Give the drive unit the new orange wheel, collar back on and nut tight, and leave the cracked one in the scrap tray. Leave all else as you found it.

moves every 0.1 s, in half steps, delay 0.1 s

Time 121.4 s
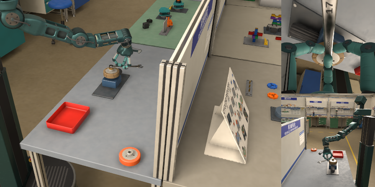C534 R479734671480598496469490406016t500482637i517510638m489506633e425669631

Rt500497500i501501499m493504503
Rm494504503
R497500500t500501499i499499499m495503503
R490502499499500504500m495503503
R483502497497500508500
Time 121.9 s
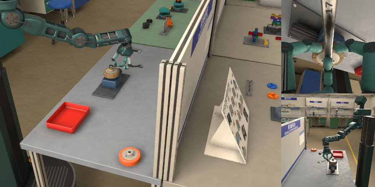C534 R479734671480598496469490406028t500477637i520512637m482510635e425669631

R479502496497500511500m496502503
R476504496499500510500
hold
Rm497502503
hold
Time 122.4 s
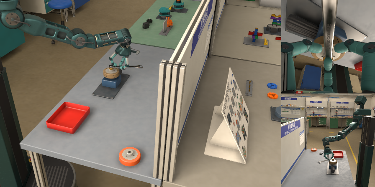C534 R475734671473596495470487406028t500478636i520511637m481511635e424670631

Rt500505501i495497500m502499502
Rt500505500m503498501
hold
Rt500504500i495497500m504498501
R500506500i500500499m504498501
Rt500498500i500500499
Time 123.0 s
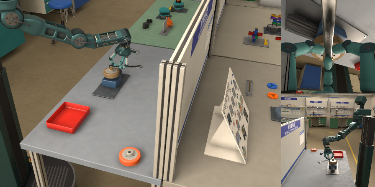C534 R474734671473596495470486406019t500483636i515509637m483510636e424670631

Rm504498501
Rt500503498i493496497m503498499
Rm502499498
Ri494497497m501499499
hold
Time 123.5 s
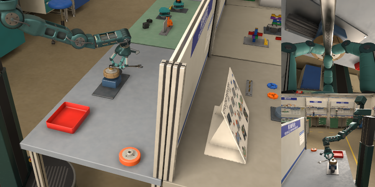C534 R474734671473596495470487406015t500483636i514508636m488507634e424670631

hold
R500502500
R500498500499500499500
R500496500500500497500
R499494501501500496500
R499494499501500496500
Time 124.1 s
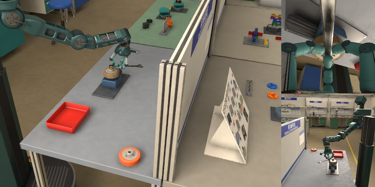C534 R474734671474596495470487406014t500483636i514508637m488507634e423672631

R499492499501500496500
R499492499501500496500
R500494500t500505497i494496496
R500494500
R500494500
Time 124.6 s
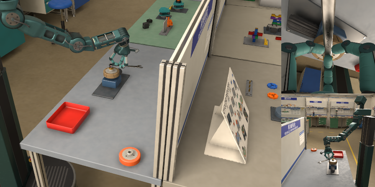C534 R474732671477597496469489406014t500483637i514508637m489507633e421676630

R501496499m500500501
hold
hold
hold
R500486500501500490500
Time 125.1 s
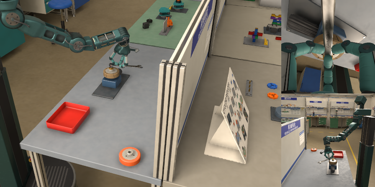C534 R474732670477597496469489406014t500483637i514508637m489507634e421675630

R499472501503500483500
R496464499504500479500
R493462490504500476500t500506496m500500501
R483478460504502482500
R474496429503502489500i493496495
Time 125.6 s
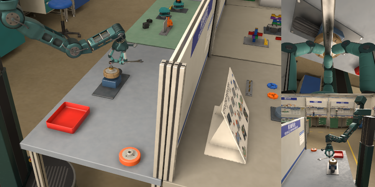C534 R474725670492600499468496405014t500483637i514508637m489507634e415684628

R472514407503504494500
R469524401501504496500m499500502
R467534402500504497500
R467540405499504499500
R470548408499506501500
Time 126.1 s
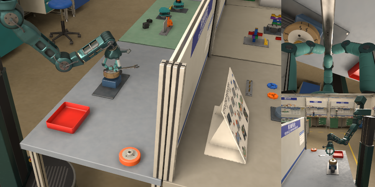C534 R467729648499600501465500406014t500483637i514508637m489506634e403698615

R472552410499508501500
R472554412499508501500
R473558414499508501500
R473562417500510503500
R473566419499510504500
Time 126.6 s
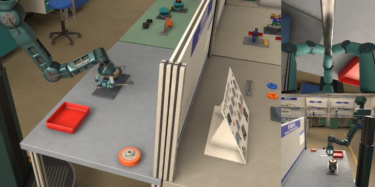C534 R459743624498600500459499409014t500483637i514508637m489506634e391707604

R474568429499508504500
R482568442497508503500
R489562466
R496550487499502501500
R499534499500500503500
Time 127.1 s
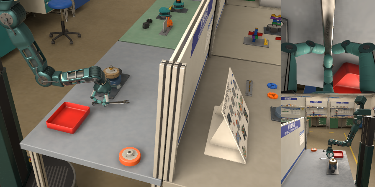C534 R454760607494600500452497412014t500483637i514508637m489506634e383710599

R500518500
R500508500
hold
R500504500
hold
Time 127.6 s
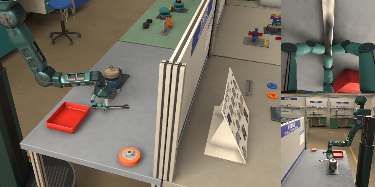C534 R454765607493600500452497412014t500483637i514508637m489506634e384710599

Rt500504497i495496496
Rt500501499i498499499m500500501
Rt500499500i501500500m499500500
Rt500498500i501501500m499501500
Rt500498500i502501500m498501500
Rt500497500i503502500m497502501
Rt500494500i506503500m493504502
Rm489506503
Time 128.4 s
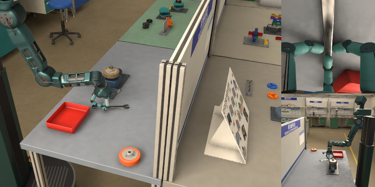C534 R454765607493600500452497412018t500480637i517510637m488507632e384710599

Ri504502499m488507504
Rt500499499m489507505
Rm490506505
Rm492505505
Rt500498500i502501500m491505505
